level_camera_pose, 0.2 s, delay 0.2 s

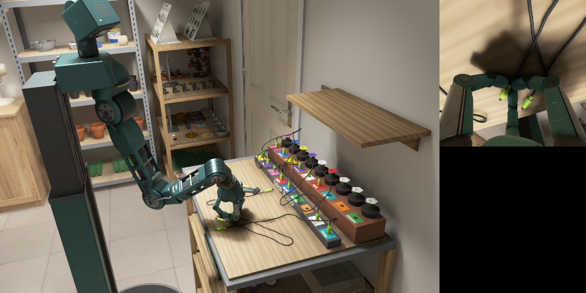R 3 798 1071, 1 100 -1, -64 0 -77, 11, tips 0 -18 136, 6 3 136, -15 9 136. Base. Camera 808, -2 43 90, 100 5 0
R501700518501600499436500423011t500500500i500500500m500500500 B500500500

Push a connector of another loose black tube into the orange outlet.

R501700518500600500436500423000t500508497i493496493m509495495
